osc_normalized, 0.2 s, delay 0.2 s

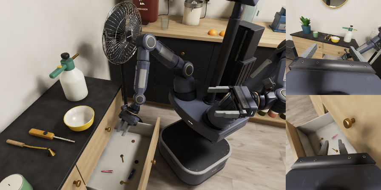R 578 -83 275, 67 21 -72, 33 -94 3, 32. L 336 266 679, 82 -56 -7, -56 -83 5, 110. Camera 797 553 1110, -38 -66 -64, -87 50 0

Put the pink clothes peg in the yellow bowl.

[0.146, 0.075, -0.249, -0.005, -0.005, -0.213, 0.42, 0.000, 0.000, 0.000, 0.000, 0.000, 0.000, -1.00]
